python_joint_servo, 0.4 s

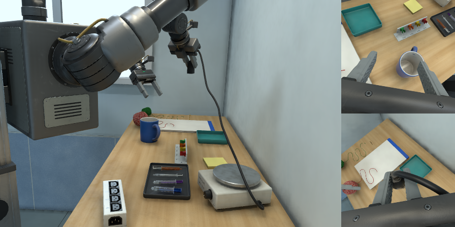R joints 130 19 -109 109 -64 -10 -10, 614 -91 337, 69 15 -71, 20 -98 0, 21. L joints 105 36 -108 100 -34 24 80, 562 79 196, 2 -71 -70, -100 -4 0, 76. Torso joints 677. Base. Camera -258 -819 407, 70 67 -24, 70 -72 4
right.servo_j([2.267, 0.328, -1.901, 1.909, -1.109, -0.180, -0.180])
right.gripper.move(0.021)
left.servo_j([1.828, 0.626, -1.878, 1.750, -0.593, 0.426, 1.392])
left.gripper.move(0.076)
torso.move(0.677)
base.move(0.000, 0.000, 0.000)

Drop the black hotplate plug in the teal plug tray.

right.servo_j([2.269, 0.327, -1.901, 1.905, -1.111, -0.175, -0.186])
right.gripper.move(0.001)
left.servo_j([1.827, 0.625, -1.878, 1.749, -0.593, 0.425, 1.391])
base.move(-0.001, 0.000, 0.000)
